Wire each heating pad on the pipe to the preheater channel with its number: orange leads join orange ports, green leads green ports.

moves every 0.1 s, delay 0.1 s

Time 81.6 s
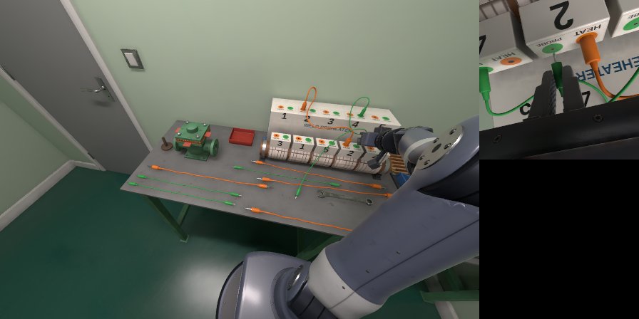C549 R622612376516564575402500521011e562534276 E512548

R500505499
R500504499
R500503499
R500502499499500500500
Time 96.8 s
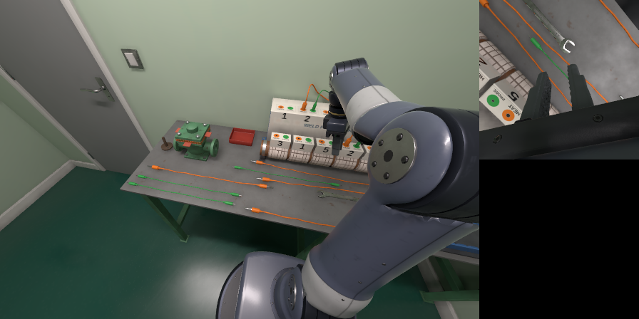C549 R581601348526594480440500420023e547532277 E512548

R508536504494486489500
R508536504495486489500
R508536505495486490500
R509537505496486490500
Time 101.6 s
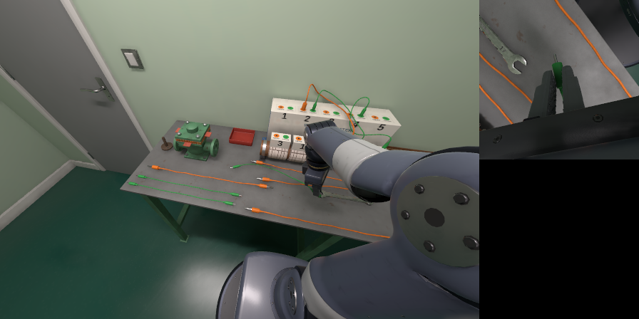C549 R565625323524596483440501420011e543529258 E512548

R480454477503516504500
R483451477503515504500
R484451479503515503500
R485452482504516503500
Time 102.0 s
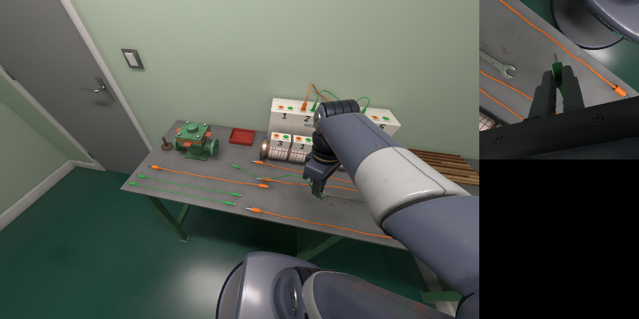C549 R555605313513598484423501437011e541530239 E512548

R487456490506516504500
R492462499508516505500
R497471510511515506500
R500480519513514506500
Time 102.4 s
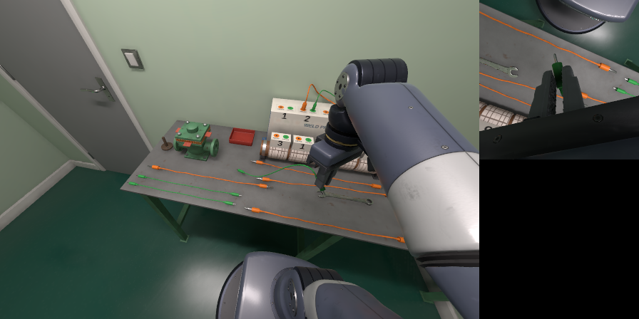C549 R550586309505600492410500457011e540532229 E512548

R505490528514512505500
R509497535515511504500
R512504541516510504500
R514509546517508504500
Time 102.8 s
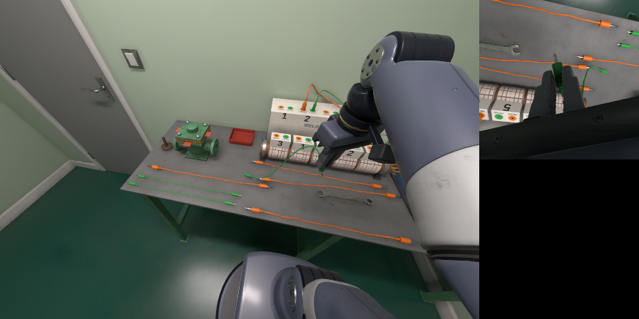C549 R551580320497599512403500475011e537532230 E512548

R517513550518507503500
R519516552519507502500
R520518553519507502500
R520518554519507502500
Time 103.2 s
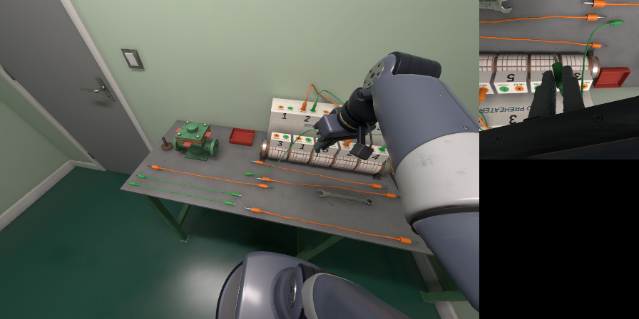C549 R558586341494593537401500486011e537531237 E512548

R520518553518506501500
R520518552518506500500
R520519551518506500500
R519520550518506500500
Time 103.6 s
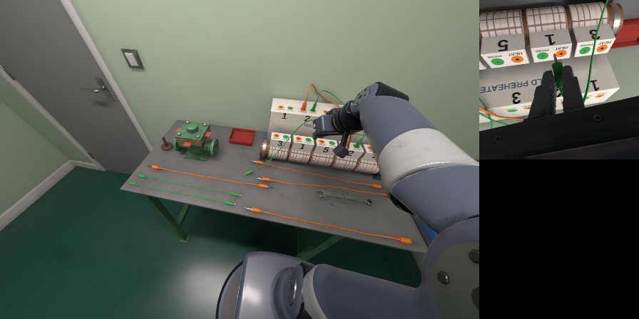C549 R566593364497579561400500495011e541529250 E512548

R516525542514505500500
R513529532510504500500
R508526520506502499500
R503520510
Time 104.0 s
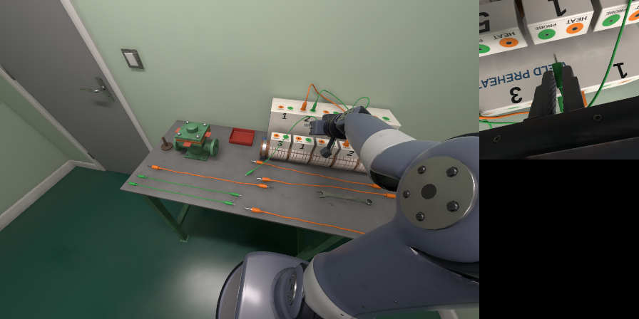C549 R573604382502565576400499503011e546530265 E512548

R501511504
hold
R500501499
hold
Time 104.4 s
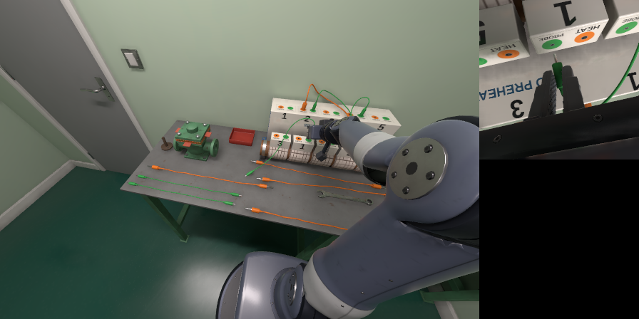C549 R574609385503563577400500503011e548531270 E512548

hold
R500503500
R500507500500500501500
R500508500
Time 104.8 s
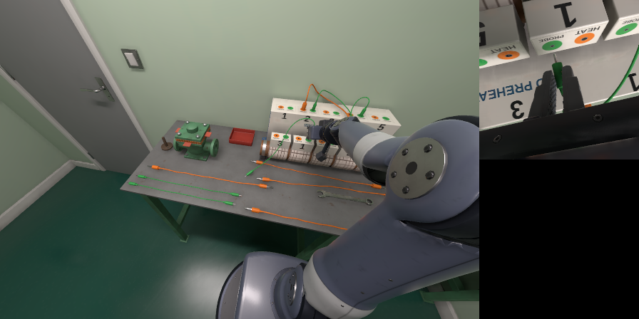C549 R574610385503563577400500503011e548531270 E512548

R500507500
R500506500
R501505500
hold
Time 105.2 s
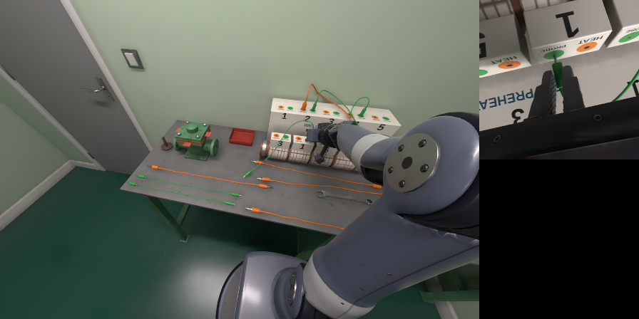C549 R574613386503563577400500504011e549531272 E512548

R500501499
hold
hold
R500508500
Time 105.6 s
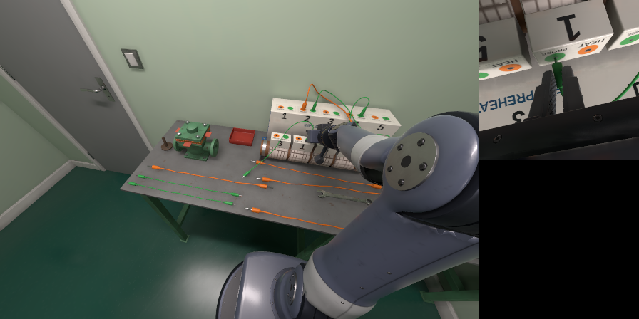C549 R574614386503563577400500503011e549531273 E512548

R500515500
R500516500
R501516501
R500516500
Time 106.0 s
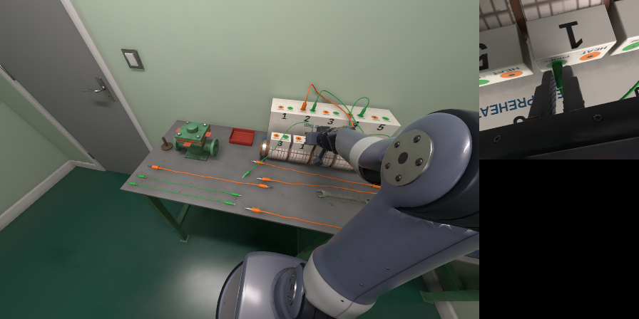C549 R575616386503562579400500503011e549532275 E512548

R500515500
R500509500
R500504499
R500500499
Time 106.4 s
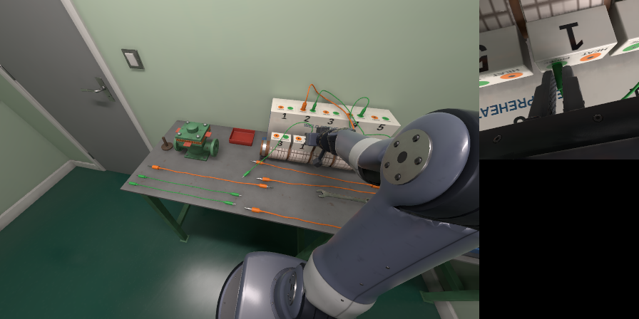C549 R575617386503561579400500504011e549532275 E512548

R500497499
hold
hold
R500498499501500500512
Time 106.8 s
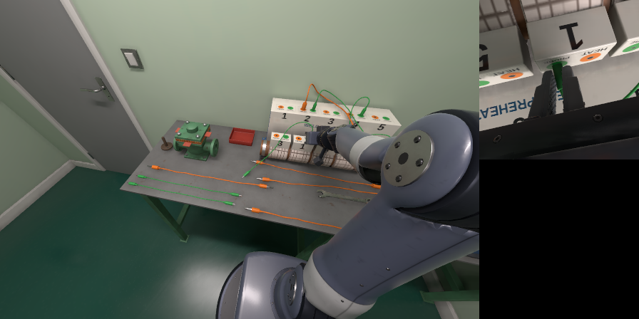C549 R574616386502564577400500503011e549531274 E512548

R500499498
R500495491
R499489484
R493485475496502500500
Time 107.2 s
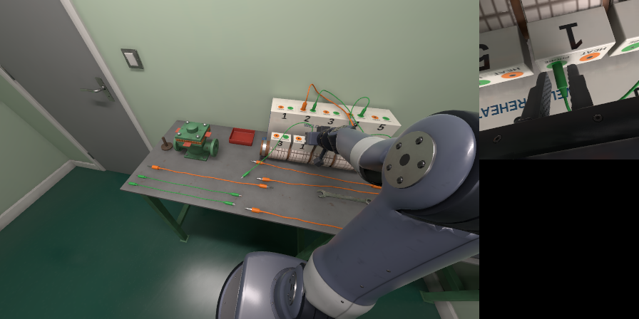C549 R574616384502563577400500503023e549531272 E512548

R486486469492504501500
R481492470489506501500
R477498473486507502503
R475500473484508502500
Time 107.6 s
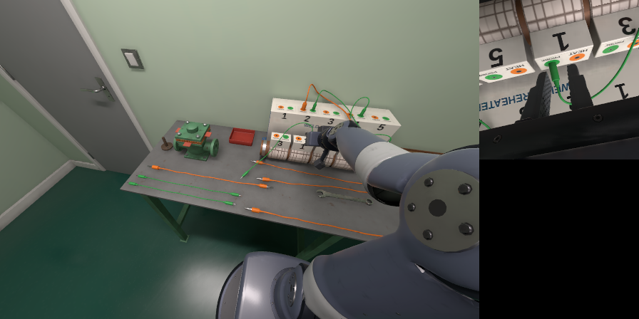C549 R569610373506570571400499508023e544529259 E512548

R474499472483509502500
R473499472483509503500
R472500473484509504500
R472501476484509504500
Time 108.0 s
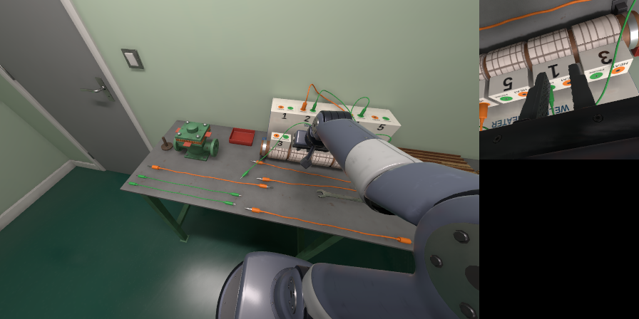C549 R557610361511585551402500521026e542529252 E512548

R472502479484509505500
R472504484483509506500
R472505489484508507500
R473507495484508507500
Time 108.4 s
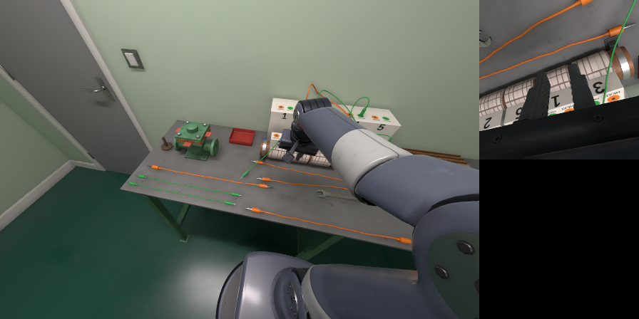C549 R545610352510596528406500535026e542529254 E512548

R474509499484508507500
R474511506485508508500
R475512512486509509500
R476515519486509509500
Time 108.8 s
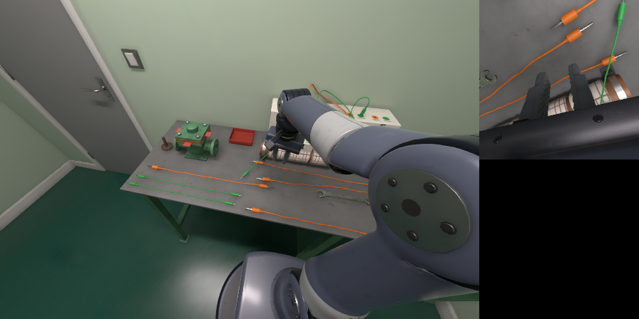C549 R533614351502600504411500546026e541530268 E512548

R477517524486508509500
R477518528486508509500
R478518530487508510500
R478524528488508510500
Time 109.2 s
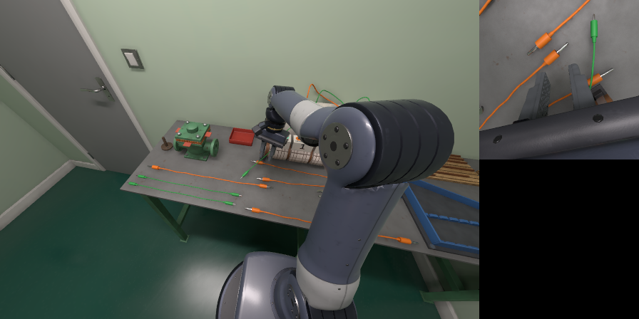C549 R523622361488598483418500558026e538537291 E512548

R478532523489508509500
R481536514493506507500
R486534504497503504500
R491527498499501502500
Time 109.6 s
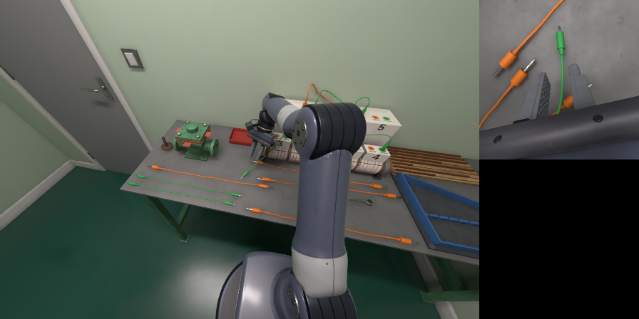C549 R513635371474592469425500566026e537549310 E512548

R495519496
R499509497
R500503498
hold
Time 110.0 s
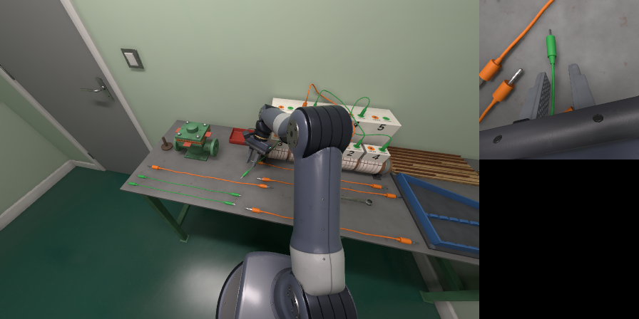C549 R510644371472591469426500567026e535552314 E512548

hold
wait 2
R499500495501503499497
R495501490503505497500
R491503485504507495500
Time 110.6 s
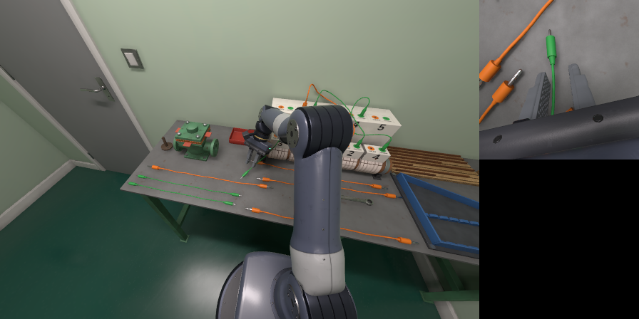C549 R510645370472591470427500568024e535551313 E512548

R489506482505509495500
R490513485504506497500
R493518490
R496517495500501499500
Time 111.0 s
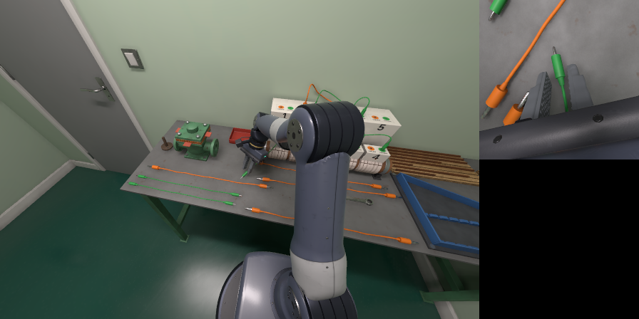C549 R506648364475594478434500575023e533546306 E512548

R499513497
R500506499
hold
R501500499500500501477
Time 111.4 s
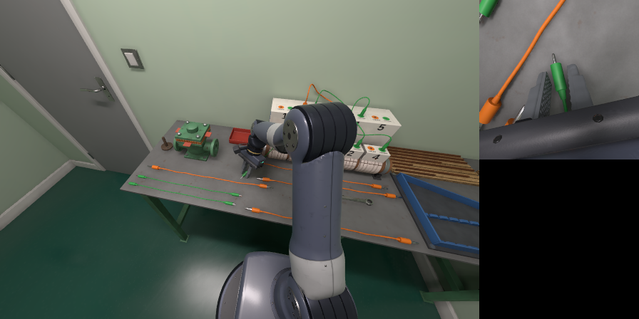C549 R504654363476595479435500576023e532547308 E512548

hold
hold
hold
hold
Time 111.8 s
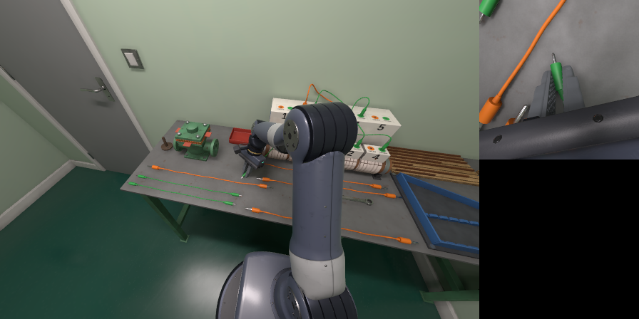C549 R505654363475594479435500576011e532547308 E512548

hold
R500492500
R500482500
R502470499501499499500
R506462499502499497500
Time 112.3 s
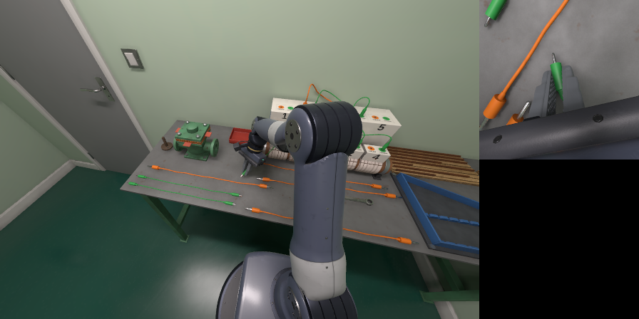C549 R504649363475595479435500576011e532546306 E512548

R511454500505498494500
R517450501508497491500
R522452502511496488500
R524458502512495487500
